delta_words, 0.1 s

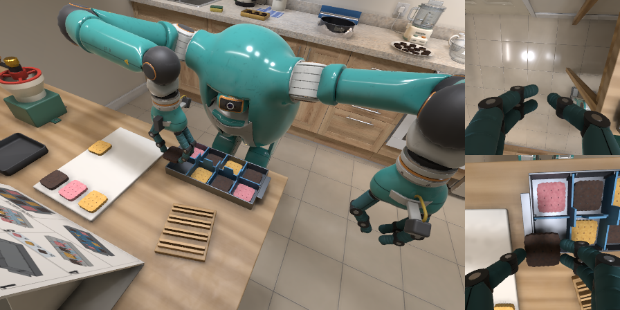R -122 436 454, 0 100 1, 91 0 -41, 45, tips 0 -31 145, 12 31 147, -12 31 147. L 287 358 205, 11 99 -4, -91 11 41, 12, tips 0 15 145, 12 -14 146, -12 -14 146. Base. Camera 510, 6 69 72, 100 -8 0

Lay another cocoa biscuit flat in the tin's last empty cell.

R right 18 down 7 away 1 tipaway 0 close 14t500508498i500493499m500494499 L right 0t500500500i500500500m500500500
